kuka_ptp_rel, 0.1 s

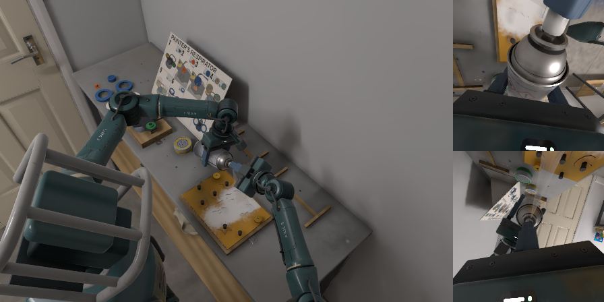R joints 73 18 -74 83 -68 42 107, 498 139 211, 0 91 -41, -87 -20 -46, 0. L joints 97 39 -99 80 -77 99 -54, 491 240 149, -24 4 -97, -97 7 25, 66. Torso joints 416. Base. Camera 86 -356 1049, 39 51 -77, 79 -61 0

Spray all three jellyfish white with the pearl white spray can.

L: GRIP(56.1)
